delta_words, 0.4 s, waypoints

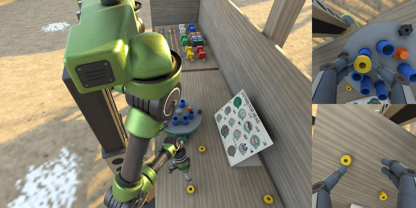R 74 953 377, 1 100 1, -53 0 85, 80, tips 0 -49 145, 12 48 146, -12 48 146. L 20 886 783, -2 100 -4, 48 4 88, 29, tips 0 22 143, 12 -24 146, -12 -24 146. Base. Camera 1888, -5 72 69, 100 7 0

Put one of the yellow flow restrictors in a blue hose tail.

R right 0 tipaway 0 open 1t500500500i500500500m500500500 L right 3 down 8 away 2 tipaway 0 close 15t500467484i500533485m500532485 B500500500
